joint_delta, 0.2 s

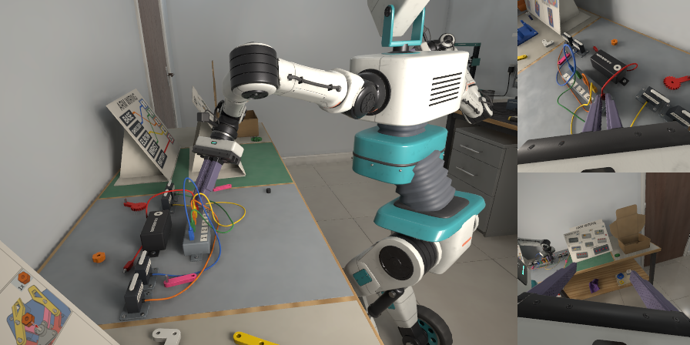R joints -15 58 68 117 -52 90 -6, 334 -351 302, 55 76 -33, 67 -65 -37, 128. L joints 13 107 -32 126 67 -97 141, 248 582 53, -19 61 -77, 95 30 0, 10. Torso joints 266. Base. Camera -445 927 419, 73 -58 -36, -63 -78 -4

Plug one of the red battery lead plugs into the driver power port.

R500499500500500500499500 L501501501500501499500515 B500500500
